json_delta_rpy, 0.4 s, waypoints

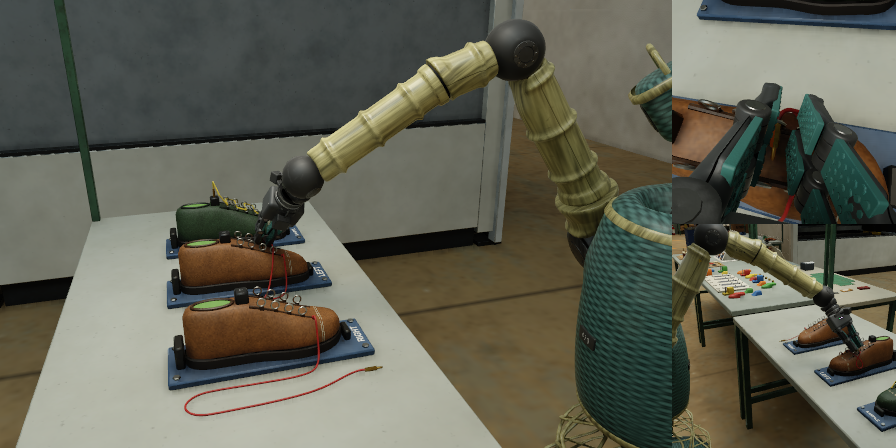R 857 -279 948, 40 -57 -72, -91 -20 -35, 16. Camera 767 969 1426, -6 -94 -35, -100 7 -1

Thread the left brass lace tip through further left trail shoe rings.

{"arm": {"position": {"x": 2.1, "y": 0.0, "z": -8.0}, "rotation": {"roll": 0.1, "pitch": 0.0, "yaw": 0.0}}}
